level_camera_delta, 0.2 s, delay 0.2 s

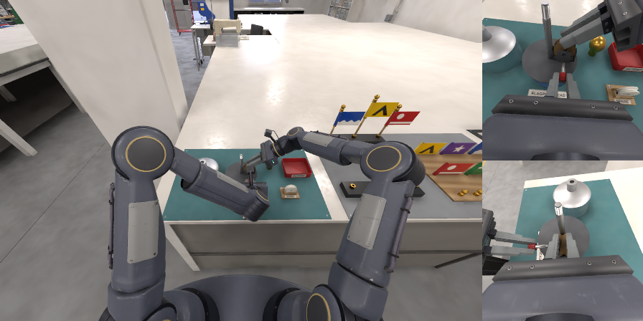R 38 537 516, -80 60 -1, -1 1 100, 13. L 35 566 436, -1 58 82, 100 0 1, 14. Base. Head 0 45. Camera 664, 0 71 71, 100 0 0

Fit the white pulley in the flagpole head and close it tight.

R513458494500500500487 L500500500500500500486 B500500500 E501500
